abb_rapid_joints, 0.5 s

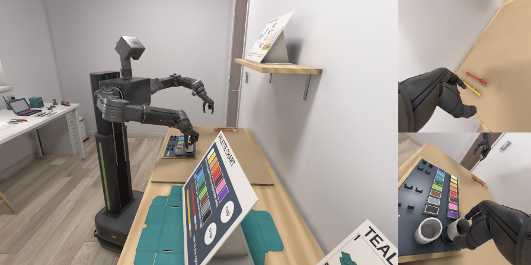R joints 97 46 -109 99 116 -44 -41, 507 -107 72, 1 0 -100, 17 99 0, 22, tips 13 15 104, 13 62 105, 5 37 53, -9 35 48, -18 34 43. L joints 122 86 -120 125 68 -62 44, 462 340 140, 0 0 -100, -100 2 0, 27, tips 12 -12 105, 13 -67 106, 6 -36 62, -8 -34 55, -18 -33 50. Torso joints 692. Base. Camera 921 -1113 563, -32 88 -36, 94 35 3
T_ROB_R: MoveAbsJ [96.9,45.9,-108.8,99.2,116.2,-43.9,-40.7], vmax, fine, tool0;
T_ROB_R: g_MoveTo 21.6;
T_ROB_R: Set_thumb [12.6,15.2,104.5];
T_ROB_R: Set_index [13.2,61.6,105.2];
T_ROB_R: Set_middle [5.5,37.3,53.0];
T_ROB_R: Set_ring [-8.7,34.6,47.6];
T_ROB_R: Set_little [-17.9,34.2,43.4];
T_ROB_L: MoveAbsJ [121.9,85.8,-120.0,125.3,68.2,-61.7,44.2], vmax, fine, tool0;
T_ROB_L: g_MoveTo 27.2;
T_ROB_L: Set_thumb [12.1,-11.8,104.6];
T_ROB_L: Set_index [12.7,-67.0,105.8];
T_ROB_L: Set_middle [5.6,-36.2,62.3];
T_ROB_L: Set_ring [-8.2,-34.0,55.5];
T_ROB_L: Set_little [-17.7,-33.2,49.8];
Set_torso [692.0];
Set_base [0.0,0.0,0.0];

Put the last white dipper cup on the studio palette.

T_ROB_R: MoveAbsJ [93.9,44.9,-109.6,97.8,114.4,-42.5,-41.2], vmax, fine, tool0;
T_ROB_R: g_MoveTo 6.3;
T_ROB_R: Set_thumb [13.5,28.4,102.3];
T_ROB_R: Set_index [13.8,49.5,103.1];
T_ROB_R: Set_ring [-8.4,34.3,48.1];
T_ROB_R: Set_little [-17.6,34.2,43.3];
T_ROB_L: g_MoveTo 27.4;
T_ROB_L: Set_thumb [12.3,-11.6,104.6];
T_ROB_L: Set_index [12.7,-67.1,105.8];
T_ROB_L: Set_middle [5.6,-37.1,61.5];
T_ROB_L: Set_ring [-8.2,-34.2,54.7];
T_ROB_L: Set_little [-17.5,-33.2,49.9];
Set_base [-0.1,0.0,0.0];
